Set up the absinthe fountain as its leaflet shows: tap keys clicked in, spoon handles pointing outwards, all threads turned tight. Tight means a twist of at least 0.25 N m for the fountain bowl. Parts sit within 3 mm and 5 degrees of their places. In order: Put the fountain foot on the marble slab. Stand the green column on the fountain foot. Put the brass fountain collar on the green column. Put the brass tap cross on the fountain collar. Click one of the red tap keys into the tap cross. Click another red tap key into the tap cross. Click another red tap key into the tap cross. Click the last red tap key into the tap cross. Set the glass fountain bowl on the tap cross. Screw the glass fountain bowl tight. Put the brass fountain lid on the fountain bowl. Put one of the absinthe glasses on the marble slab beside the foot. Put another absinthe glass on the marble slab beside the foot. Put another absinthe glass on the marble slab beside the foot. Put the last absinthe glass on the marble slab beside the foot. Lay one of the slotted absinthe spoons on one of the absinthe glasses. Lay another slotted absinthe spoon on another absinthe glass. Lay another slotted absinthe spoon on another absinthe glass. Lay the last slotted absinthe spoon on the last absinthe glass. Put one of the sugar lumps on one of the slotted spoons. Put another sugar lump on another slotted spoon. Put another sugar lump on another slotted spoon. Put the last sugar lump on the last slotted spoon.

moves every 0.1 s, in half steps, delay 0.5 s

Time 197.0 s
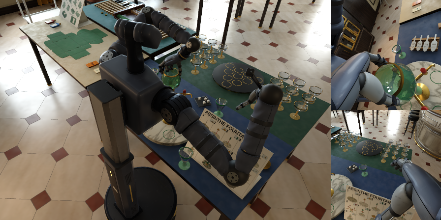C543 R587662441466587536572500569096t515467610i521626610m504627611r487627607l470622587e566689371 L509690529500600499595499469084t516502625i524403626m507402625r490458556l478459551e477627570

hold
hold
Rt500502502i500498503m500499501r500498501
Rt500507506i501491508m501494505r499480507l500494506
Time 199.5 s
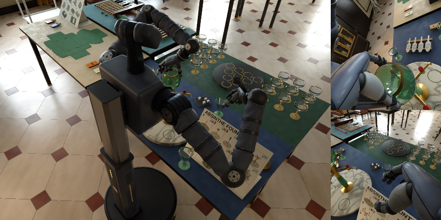C543 R574686467449582525545501589046t515512625i524573626m506574625r490540566l478539560e566694373 L509690529500600500597500477096t515508624i524397625m507397625r491460559l478459554e477625569

R451532590503486506500t500501500i500501500m500499500r499500500l499500500 L498500500500394498500r500500502e409546550
R451530590503490506500t499500500i500502500m500501500r500500501l500500501 L496500500498394498500
R451530586503492506500m500502501l500500501 L498498500498392498500
R451530586503492506500 L498498498500392498500e398486503
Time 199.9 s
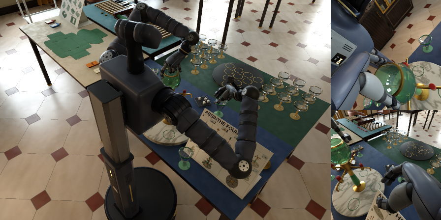C543 R565696484439578514524501597036t515519624i524570625m506571625r490540566l479539559e574695384 L509691529500600500585500553096t515509624i524397625m507397625r491460563l479461558e466624574

R451530586503492506500 L498500498500394498500
R453530584501492506500 L498500498500396498500t500495500i500502500m500504500e415458477
R459524571500494504500 L500498498500410498500t500487501i500510500m500512500e437460475
R470518554500496502500 L500498498500432498500t500487500i500511500m500512500
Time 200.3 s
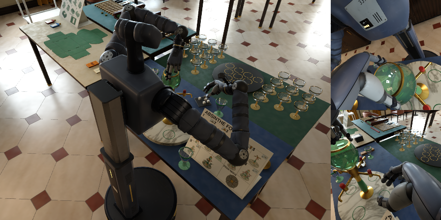C543 R555704503434575507511501599032t515523624i524570625m506570625r490540565l478539560e578707405 L509691529500600500521500598096t515510624i524397625m507397625r491460566l479461559e448632584

R485510530 L500500498500462498500t500498500i500503500m499500500
R495504511 Lt501494501i499500501m499502500
R500500500502500500500 Lt502487502i499503502m499506500r500500497l500500498
L500500498t502480502i499507502m500509500l501500497
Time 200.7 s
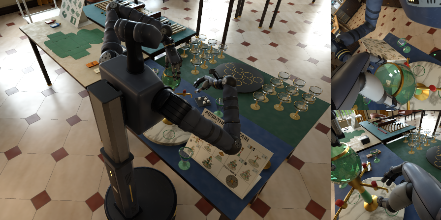C543 R544710521430572503504500600034t515522624i524571625m506571625r490540566l478539560e576714425 L509691529499600500444500583096t515508624i524398626m507397625r491460566l479461559e428626583

L500500498
L500500498500502500500i500508501m500510500r499500497l501499497
L500502498500522502500
L500502498502548502500t501481501r500500497l500500498
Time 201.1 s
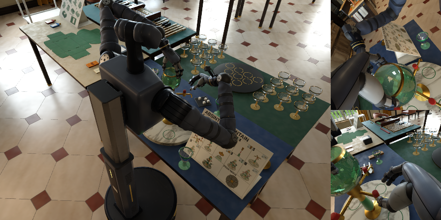C543 R539713529430571501502501600034t515522624i524571625m506571625r490540566l478539560e575716433 L509690529500600499421501561087t514504624i524402625m506402625r491460566l479461559e422621579

L500502500500576500500r500499497l500500498e549550529
L500502500500598500500
R500500500 L500502498500608502500r500499497l500499498e590538518
L500502498500610502500
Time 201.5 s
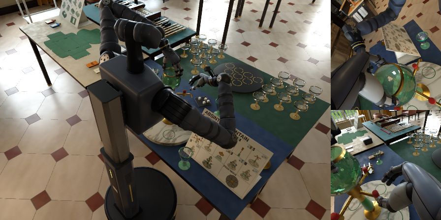C543 R540713529430571501502500600034t515522624i524571625m506571625r490540566l478539560e575716432 L509690529500600499421501561084t515502625i523403626m506403625r490460562l479461556e422621579

L500502500500610502500e604518495
L500502500500610502500r500499499l500499499
L500502498500610500500e600506477
L500502500500612500500
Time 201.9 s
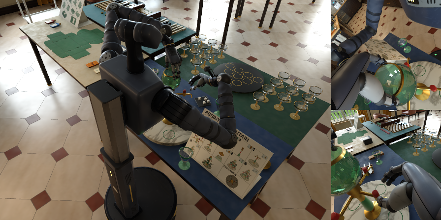C543 R539713529430571502502500600034t515522624i524571625m506571625r490540566l478539560e575716432 L509690529500600500462500592084t515502625i523403626m506403625r490459559l479460553e432631585

L498502500502612502500t499481501r499499499e584490463
L500502500502610502500e574484460
L500502500502610500500e562476457
L500502500502610500500e545460455
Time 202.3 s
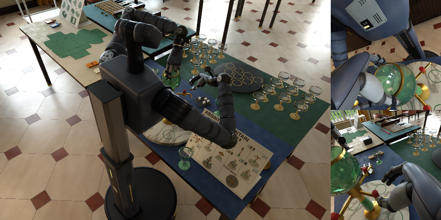C543 R540713529430571501502500600034t515522624i524571625m506571625r490540566l478539560e575716432 L509690529500600500540500592084t515502625i523403626m506403625r490459557l478459552e453636585

L500502500502610500500e531444450
L500500500502608500500e520456462
L500500500502592500500
L500502502502570500500e507496493
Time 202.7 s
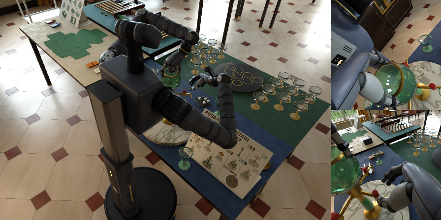C543 R540713528430571501502500600034t515522624i524571625m506571625r490540566l478539560e575716432 L509690529500600499594500533084t515502625i524403626m506403625r490457556l478458551e471635577

L500502502500540500500
hold
hold
hold
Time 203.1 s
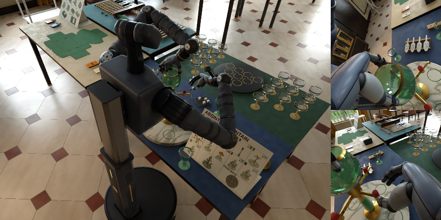C543 R540713528430571501502500600034t515522624i524571625m506571625r490540566l478539560e575716432 L509690529500600500589500455084t515502625i524403626m506403625r490457556l478458551e478626569

hold
hold
R500500502
hold
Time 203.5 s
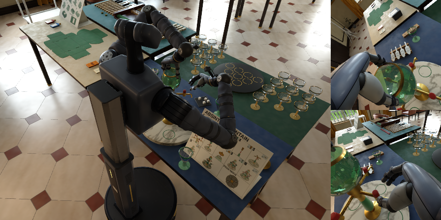C543 R539713528430571502502500600034t515522624i524571625m506571625r490540566l478539560e575716432 L509690529500600500569500428084t514502625i524403626m506403625r490457556l478458551e478626568

hold
R488516499 L500500500500496500500t501485501i500506501m500508500
R474532499 L500500500500494500500t500495500i500502500m500503500
R468538499 Lt500501500i500499500m500499500
R470534499500500502500 L500500500500494500500t500502500i500498500m500498500
R478526498 L500500500500474500500t500503500i500497500m500497500
R484518500t500504500i500497500m500496500 L500502500500450500500t501503500i500496499m500496500
R492512501t500505500i500496500m500495500 L500502502500422500500i500499500e490498505
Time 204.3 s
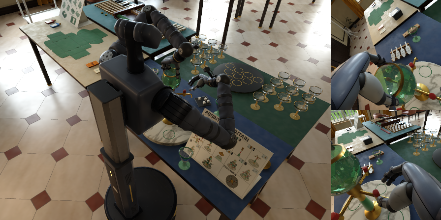C543 R537716529430571501502500600034t515522624i524571625m506571625r490540566l478539560e573717431 L509690529500600500571500429085t514502624i524403626m506402625r490457556l478458551e478626568

R496506500t500505500i500496500m500495500 L500500502500402500500t501503500i500499500m500497500r500500503l500501501
Rt500504500i500496500m500495500 L498498500500396500500m500499500r500501504l501503503e472498517
Rt500504500i500496500m500495500 L498500500500394500500t501502500i500499500r500502507l501502505
Rt500504500i500496500m500495500 L498500500500394498500l500501503e449498528
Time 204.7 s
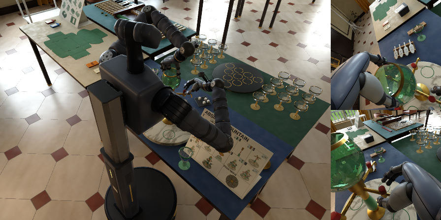C543 R532722528429570502502500600033t515523624i524571625m506570625r490540566l478539560e570721430 L509691529500600500583500444092t514506624i524399626m506399625r490457556l478458551e478626568

Rt500504500i500496500m500495500 L498500500500394498500r500499503l500500502e437494529
Rt500504500i500496500m500494500 L498498500500394498500r500500502l500500502e428508538
Rt500504500i500496500m500499500 L498500500498394498500r500500502e419540551
Rt500499500i500496500 L498500500498394498500l501500502
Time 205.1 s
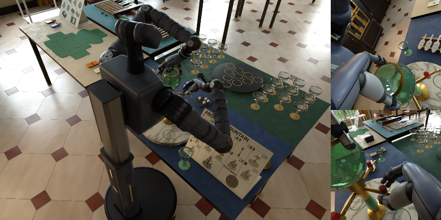C543 R531723529429570502502500600021t515529624i524565625m506564625r490540566l478539560e570721430 L509691529500600500599500517096t515509624i524398625m506397625r490459560l479461554e473626572

L498500502500394500500r500500501l501500502e403528535
Rt501508498i499498499m500494498r500500499l501500499 L498498500500394498500r500501501
Rt501516495i499496498m499492497r500500497l501500497 L498500498500394498500
Rt502520493i499494497m499490496 L500500498500394498500e404472490
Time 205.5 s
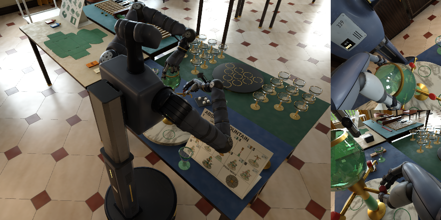C543 R532722528429570502502500600014t515531625i524561625m507560626r490540566l478539560e570721430 L509691529500600501565499576096t515509624i524397625m506397625r490459564l478461557e462626577

R500500500500498500500t502519494i499493498r500500497l501500497 L500498498500396498500
Rr500500497l501500497 L500498498500402498500e434438463
Rt502517495 L500500498500410498500
Rr500500497l500500498 L498500498502420500500t500490500i500507500m500509500
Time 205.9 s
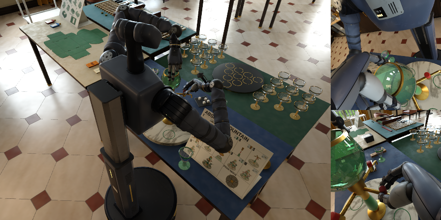C543 R531723529429570501502500600013t515531625i524559625m507559625r490540566l479539559e570721430 L509691529499600500491500600096t515509624i524397625m506397625r490460566l479461559e442632585

Rt502517494r499500497l500500498 L498498498502432500500t500487500i500511500m500513500e489422439
L500498498500452500500t500489500i500510499m500512500e496454460
Rr500501498l500501498 Lt500498501i499500500m500500501
L500500502500494500500t502491503i499501502m500502501r500499498l500500498
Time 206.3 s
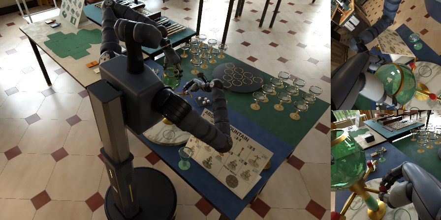C543 R531722529429570501501500600011t515533624i524559625m506559626r491540562l480539555e570721430 L509691529500600499425500566096t515509624i524397625m506397625r490460566l479461559e425623581

Lt502483503i499505503m500506501r500500497
Rr499501499l500501499 Lt501482502i499507502m500507500r500500497l501500497
Li499508501m500507499r500500497
L500504500500512500500r500500497l501499498e499528524
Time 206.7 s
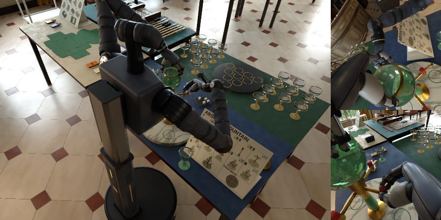C543 R531723528429570501501500600011t515533624i524559625m506559626r490540558l479540553e570721430 L509690529500600499404500528085t514504624i524403625m506404625r490460566l479461559e421608569

Rr500501499l500501499 L500504500500534500500r500500497l501499498e496570557
L500502502500556500500r500500497l500500498
L500502502500570500500t502483501i500506501m500506500l500500498
L500504500500580500500t500483501r500499497l500500498
